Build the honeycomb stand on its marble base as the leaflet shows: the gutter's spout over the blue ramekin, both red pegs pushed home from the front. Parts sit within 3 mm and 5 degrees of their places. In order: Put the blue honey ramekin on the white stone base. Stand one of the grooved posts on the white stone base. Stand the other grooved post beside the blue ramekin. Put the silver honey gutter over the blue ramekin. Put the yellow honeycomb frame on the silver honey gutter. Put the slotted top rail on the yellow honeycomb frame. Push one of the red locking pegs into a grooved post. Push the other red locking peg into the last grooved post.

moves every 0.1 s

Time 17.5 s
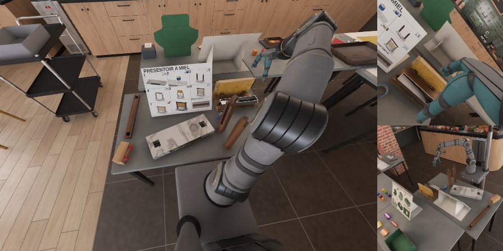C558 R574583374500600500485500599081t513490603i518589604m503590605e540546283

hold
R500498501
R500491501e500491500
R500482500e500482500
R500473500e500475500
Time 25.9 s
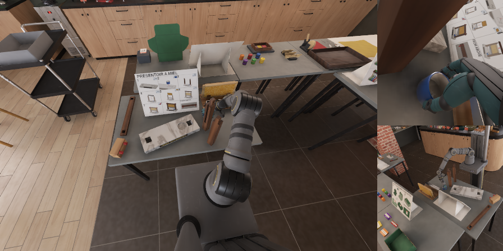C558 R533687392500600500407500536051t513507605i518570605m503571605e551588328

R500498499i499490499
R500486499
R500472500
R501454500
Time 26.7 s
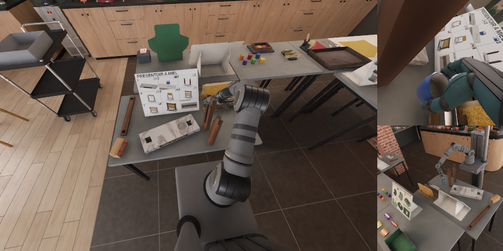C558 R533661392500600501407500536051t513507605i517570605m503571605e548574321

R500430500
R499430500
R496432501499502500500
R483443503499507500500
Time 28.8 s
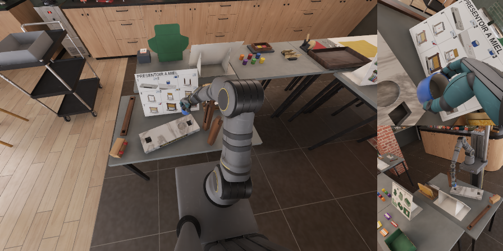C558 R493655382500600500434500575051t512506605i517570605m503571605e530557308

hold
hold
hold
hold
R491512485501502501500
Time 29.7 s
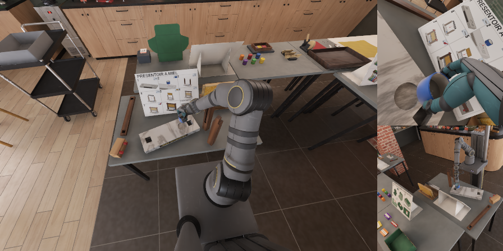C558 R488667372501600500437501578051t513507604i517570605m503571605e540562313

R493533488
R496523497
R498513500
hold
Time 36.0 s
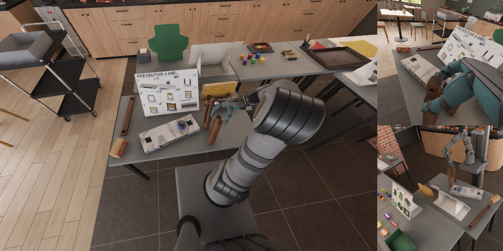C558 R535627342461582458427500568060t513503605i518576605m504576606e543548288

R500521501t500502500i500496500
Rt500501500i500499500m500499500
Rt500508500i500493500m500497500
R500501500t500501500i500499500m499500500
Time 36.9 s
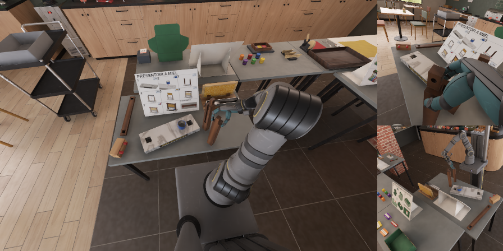C558 R535632342461582458427500568043t513511605i518567605m504568605e545549290

Rt500504500i500495500m500495500
Rt500504500i500495500m500495500
Rt500504500i500495500m500495500
Ri500498500m500499500
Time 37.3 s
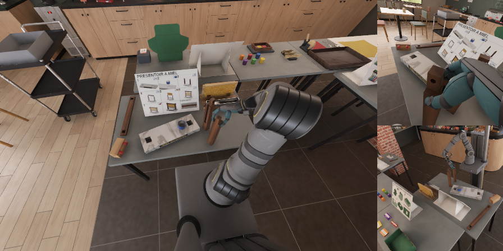C558 R535632342461582458427500568036t513515605i518563606m504564605e545549290

Rt501512498i500493499m500498499
Rt502521495i500488497m500495498
Rt502523494i500486496m500493498
R500492500t502523494i499484496m500491498
R500479500
R501462500
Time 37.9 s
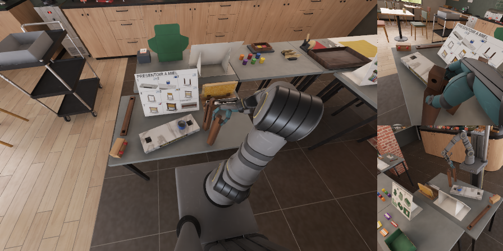C558 R535629341461582458427500568034t513516605i517563605m503563605e544549289

R501446501
R496438504
R487436509
R473448516500501500500
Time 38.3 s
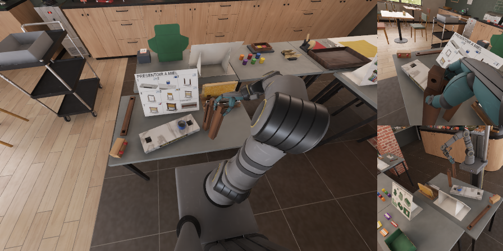C558 R533610343461582458427500568034t513516605i517562605m503563605e540546282

R459466525501501500500
R448485532501502501500
R442497536502502501500
R439503537502503500500
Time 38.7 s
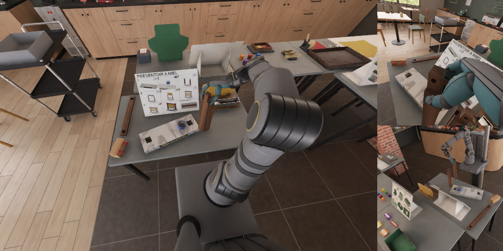C558 R517604353461583460428500569034t513516605i517562605m503563605e538546282

R439505538502503500500
R438506536502503500500
R437506534503503500500
R435506528503504500500
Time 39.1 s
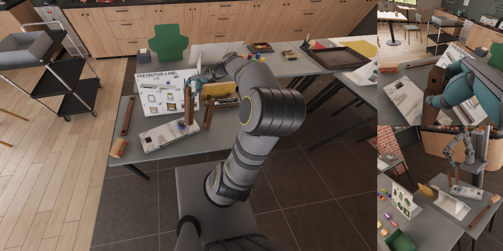C558 R496606364460584462430499571034t513516605i517562605m503563605e536548289

R433506519504506499500
R432507507505507499500
R432507493506508499500
R434507479506508498500
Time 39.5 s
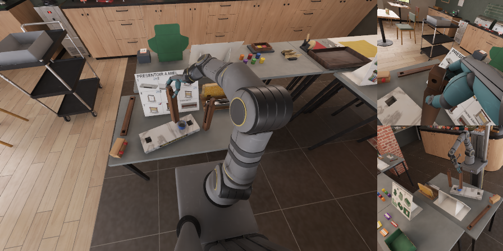C558 R474608366459586469435496576034t513516605i517562605m503563605e533548291

R438506468507509498500
R442506459507509497500
R446506454507509497500
R448505451507509497500
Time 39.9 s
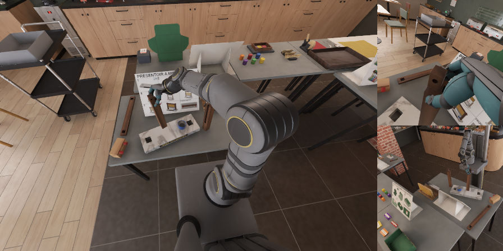C558 R457610356459589478442493581034t513516605i517562605m503563605e529546282

R449506451507509497500t501523494
R452505454506509497500
R459504461505507498500
R465502467505506499500
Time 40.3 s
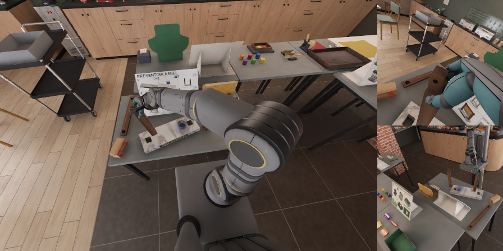C558 R439613340461592489450489586034t513516605i517562605m503563605e527545275

R470502472504505499500
R474507476504505499500
R479510481
R486509489
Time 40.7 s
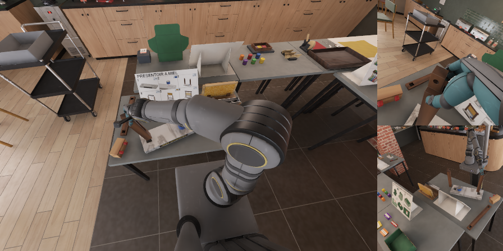C558 R431616332462592494454486588034t512516605i517562605m503563605e525545276

hold
hold
hold
hold
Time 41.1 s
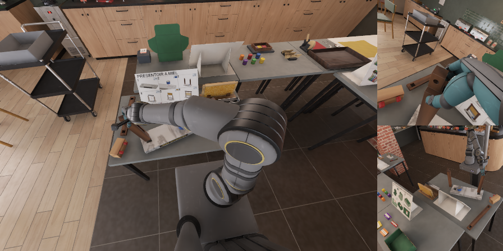C558 R430617331462592495454486588034t512516605i517562605m503563605e524546277

hold
hold
hold
R502498500
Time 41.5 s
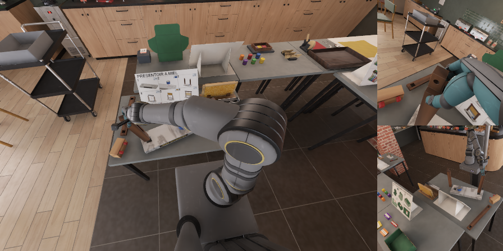C558 R430617331462592495454486588034t512516605i517562605m503563605e524546277

hold
hold
R502499501501500500500
hold
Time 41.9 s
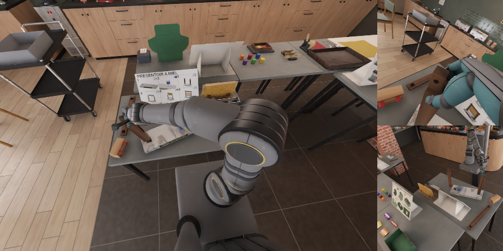C558 R430616331462592495454486588034t512516605i517562605m503563605e525546276

R501499501
hold
R501502502500501499500
R501506505501501498500
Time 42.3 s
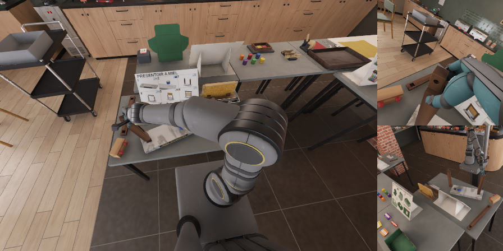C558 R430617331462592496455486588034t512516605i517562605m503563605e524546277

R501510506501501498500
R501513505501501498500
R501512502
hold
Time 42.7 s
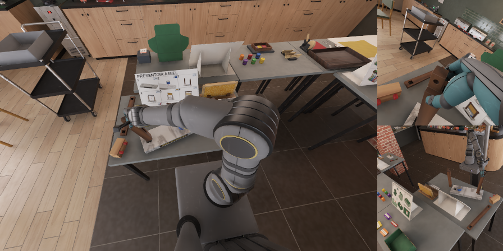C558 R430621332464593497455486588034t512516605i517562605m503563605e523546279

R501503500
hold
hold
hold
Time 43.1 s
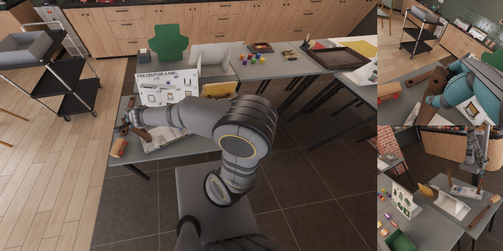C558 R430622332464593497455486588034t512516605i517562605m503563605e523546279

R501498501500499500500
R501499502500498500500
R501502502
R501505501
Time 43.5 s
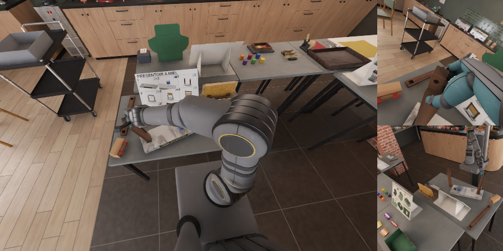C558 R430622332464593496454486588034t512516605i517562605m503563605e522546280

R499505499
R498503498
R496500497
R495499495
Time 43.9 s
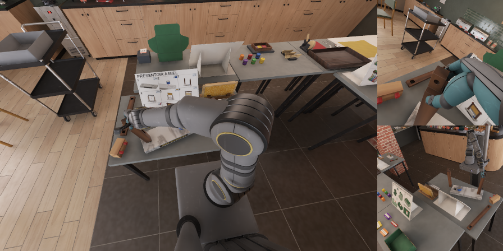C558 R429623332464593496454486587034t512516605i517562605m503563605e522547281

R496499493t500523494i500485497m500491497
R499500493
R501501496
R503503501499500500500
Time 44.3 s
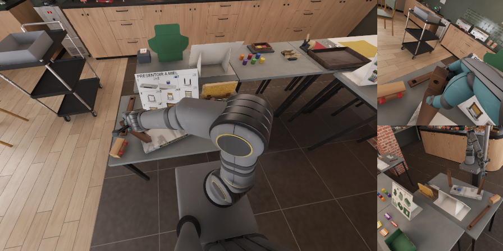C558 R428624330464593496454486587034t511516605i517562605m503563605e521547280

R505505510496500501500
R508505517493500502500
R507503516
R505501510496500502500
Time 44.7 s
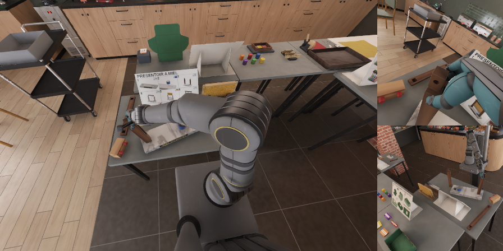C558 R430625334463592491454490588034t512516605i517562605m503563605e521547283

hold
R501500501
hold
hold
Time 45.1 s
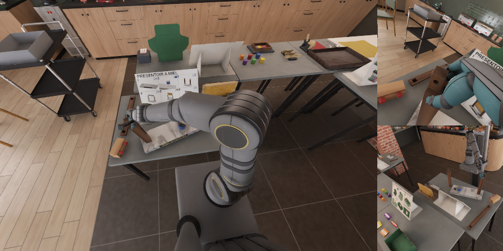C558 R430625334462592490454491588034t512516605i517562605m503563605e522547284

R505504511496499500500
R508507521493499502500
R510509525491499503500
R508509522492500503500
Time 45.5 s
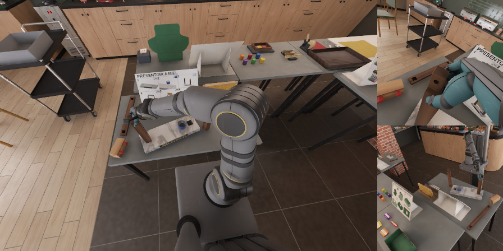C558 R432628339461590483454496588034t512516605i517562605m503563605e523549289

R506508514495500502500
R503507507
R502504503
hold
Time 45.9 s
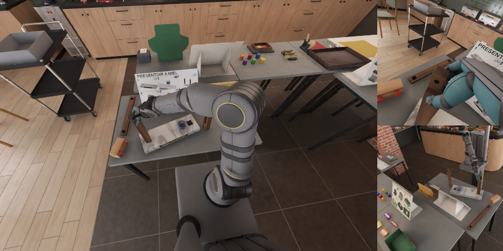C558 R432630342459589480454499589034t512516605i517562605m503563605e525550295

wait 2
Rt501517496i500489498m501493498
R501500501t500506499i500496499m500498499
Rt500499500i500501500m500501500
Ri500502500
Rt500499500i500502500m500502500
Rt500498500i500502500m500503500
Rt500494500i500505500m500506500
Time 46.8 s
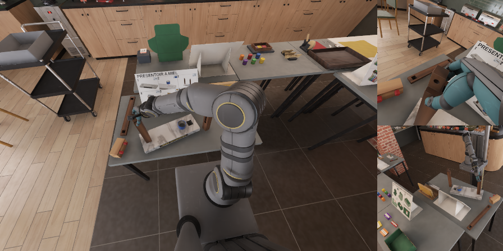C558 R433630342460589480454499589041t512512605i517565605m503566605e525550295

R501497500t500489500i500510500m500510500
R501485500t500492500m500508500
R501471500
R501456501
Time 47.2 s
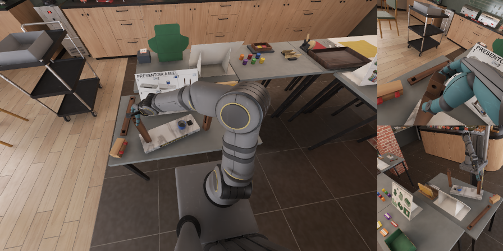C558 R433625342459589480454498589058t512504605i517574605m503574605e526550294

R502448502
R510448507e520496493
R520454515500499499500e523498496
R535470527500499498500
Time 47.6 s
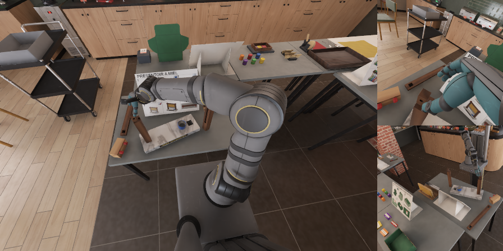C558 R436609345460590481454498589059t512503605i517575605m503575605e532548291

R547486536501498498500
R554497542501498497500
R558502544501498497500
R560504543502499496500
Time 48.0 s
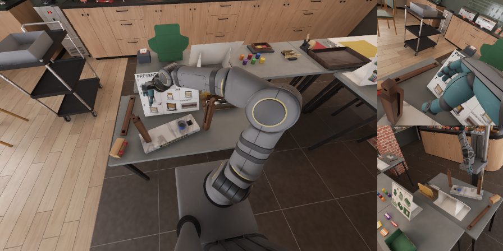C558 R453607358463591481452499588059t512503605i517575605m503575605e543550295

R561504541502499496500
R563504536503498494500
R565504530503497493500e534513504
R568505523504497492500
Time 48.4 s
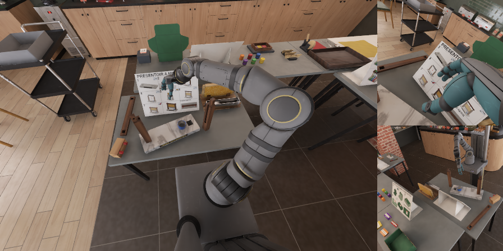C558 R474609369470594483450499586059t512503605i517575605m503575605e553555297

R570504517505496491500
R571504509506496490500
R571504502507495488500
R571504497507495488500
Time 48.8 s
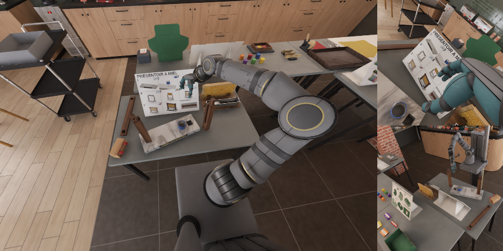C558 R497610373481598489446499584059t512503605i517575605m503575605e564557293

R571504494507495487500
R571504493507495487500
R568505492507495488500e525510471
R556509494506496490500e521511477
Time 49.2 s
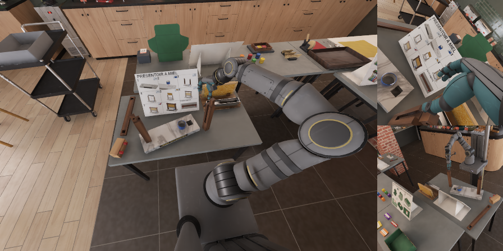C558 R520612371495600497441499581059t512503605i517575605m503575605e572559283

R540513495504497493500
R523511498
hold
R503502500500500499500
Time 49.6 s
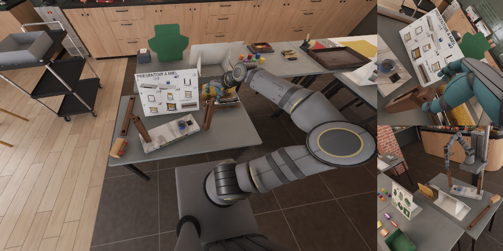C558 R528615370499600500439500579059t512503605i517575605m503575605e576562279

hold
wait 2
R500500501
R500502501t500502500i500498500m500497500
R500512500t500504500i500496500
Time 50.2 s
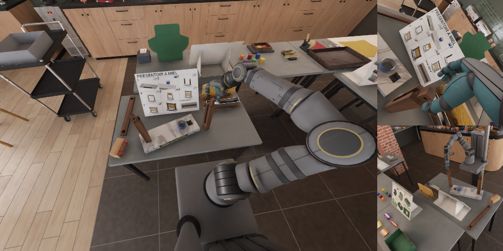C558 R528615370500600500439500579058t512504605i517575605m503574605e576562279

R500523499t501500500i501500500m501500500
R500532499t501506500i500496500m500498500
R500535500t500501500i500499500m500499500
R500535500t500504500i500497500m500498500
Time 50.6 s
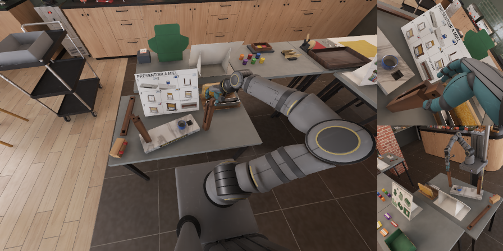C558 R528624370500600500439500579051t513508605i518571605m503572605e577562280

R500531501t500512499i500491499m500495499
R500521501t500499500i500501500m500499500
R500511500t500497500i500502500m500501500
R500504500t500494500
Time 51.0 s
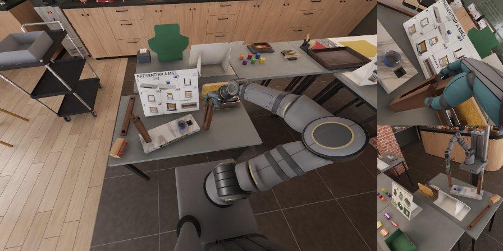C558 R528632370500600500439500579047t513510605i518569605m503570605e577563282

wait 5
R499500501
hold
hold
hold
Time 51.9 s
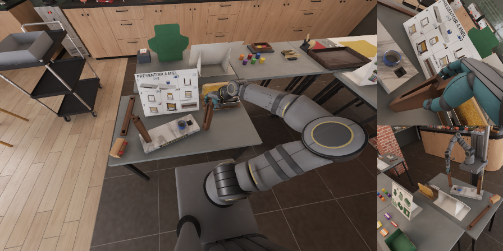C558 R528632370500600500439500579051t513508605i518571605m503571605e577563282

R501500500t500503500i500497500m500497500
Rt500505500i500495500m500495500
Rt500505500
Rt500505500i500495500m500495500
Rt500504500i500495500m500495500
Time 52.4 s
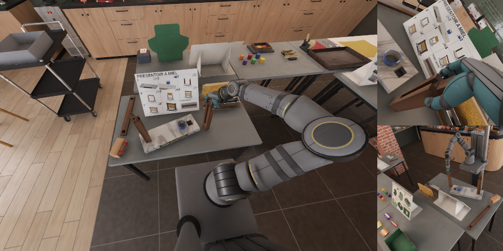C558 R528632370500600500439500579041t513512605i518566605m503566605e577563282

R500499500t500504500i500495500m500495500
Rt500499500i500499500m500495500
Rt500504500i500498500m500499500
Rt501513498i500493499m500498499
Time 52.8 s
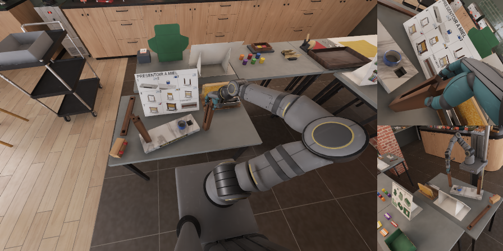C558 R528632370500600500439500579038t513513605i518563606m503563606e577563282

Rt501522495i499487497m500495498
Rt501522495i499486497m500493498
Rt501522494i499484496m500491498
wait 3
R500498500
